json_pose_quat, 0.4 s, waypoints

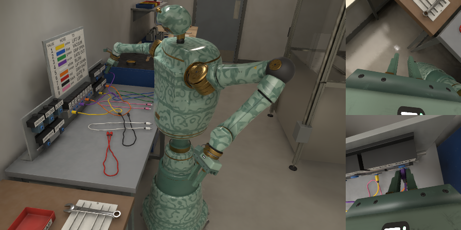R 241 -788 169, 41 -25 -88, -53 -85 0, 16. L 188 481 153, 50 -1 -87, -1 -100 0, 25. Base. Camera 595 1110 827, -39 -79 -47, -91 41 5
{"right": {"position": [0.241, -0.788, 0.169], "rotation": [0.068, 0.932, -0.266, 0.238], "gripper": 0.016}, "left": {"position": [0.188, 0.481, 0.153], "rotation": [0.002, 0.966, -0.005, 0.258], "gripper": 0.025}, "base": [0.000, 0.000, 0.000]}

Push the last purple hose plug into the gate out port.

{"right": {"position": [0.251, -0.794, 0.169], "rotation": [0.073, 0.929, -0.266, 0.246], "gripper": 0.000}, "left": {"position": [0.189, 0.480, 0.153], "rotation": [0.001, 0.966, -0.005, 0.257]}}
